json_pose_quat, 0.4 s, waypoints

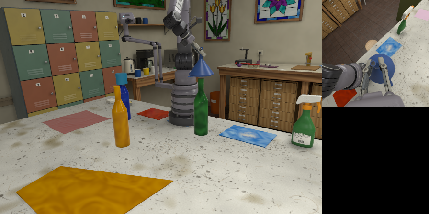R 109 177 396, -58 35 -74, 53 85 0, 16. Camera 1031 778 481, -70 -66 -29, -68 74 -5
{"arm": {"position": [0.109, 0.177, 0.396], "rotation": [0.349, -0.255, -0.896, -0.098], "gripper": 0.016}}

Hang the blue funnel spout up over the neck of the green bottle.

{"arm": {"position": [0.108, 0.177, 0.338], "rotation": [0.349, -0.255, -0.896, -0.099], "gripper": 0.010}}
